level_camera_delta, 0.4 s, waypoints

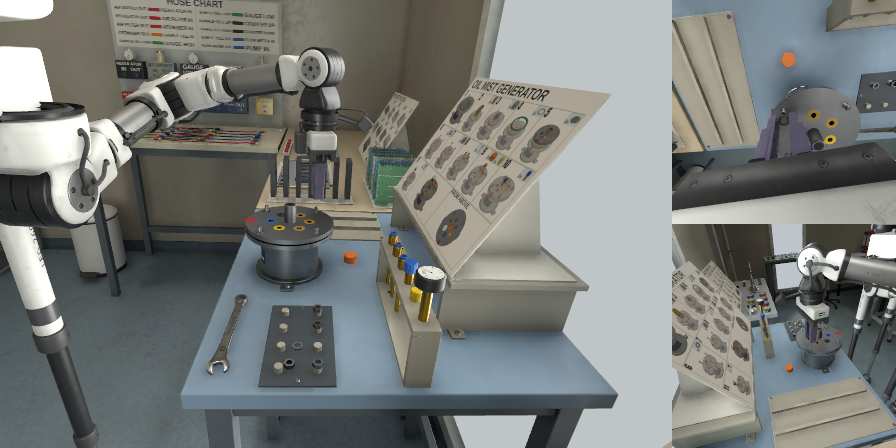R -24 240 707, 0 100 0, 18 0 -98, 15. Camera 1237, 2 40 92, 100 -5 0

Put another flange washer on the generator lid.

R500508500500500500499
